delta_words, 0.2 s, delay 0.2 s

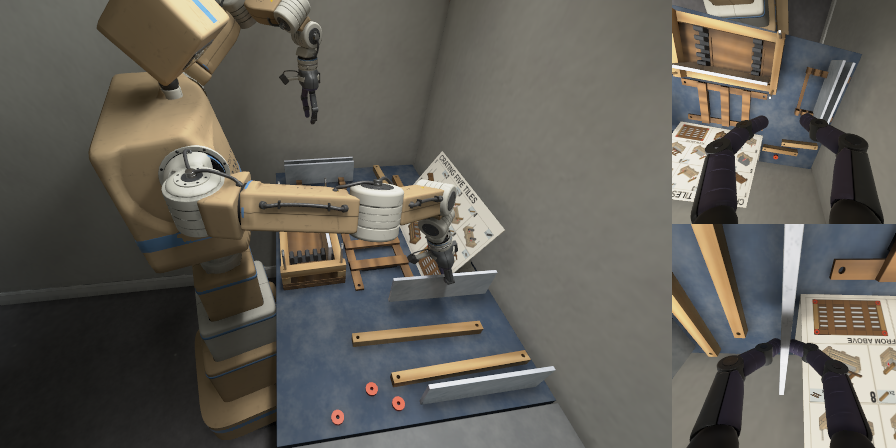R 321 690 542, 34 94 4, -12 0 99, 3, tips 0 -9 145, 0 11 146. L -78 426 987, 0 100 0, -39 0 92, 36, tips 0 27 146, 0 -26 146. Base. Camera 821, 1 68 74, 100 -2 0

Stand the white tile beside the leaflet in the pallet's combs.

R left 1 up 65 tipaway 0 close 3t500525486i500465478 L right 0 tipaway 0i500500500 B500500500
